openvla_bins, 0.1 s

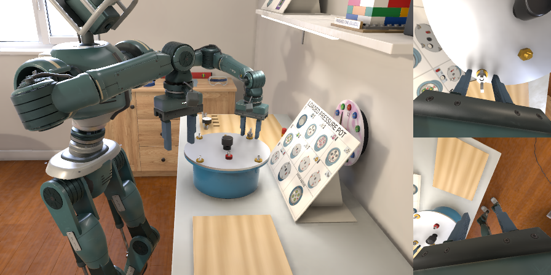R -67 10 848, -1 92 39, -79 23 -57, 58. L 162 -14 1283, -2 90 43, -88 -22 42, 46. Base. Camera 635, 1 -92 -39

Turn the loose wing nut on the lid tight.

128 128 128 128 128 128 134 130 125 126 126 128 128 106 128 128 128
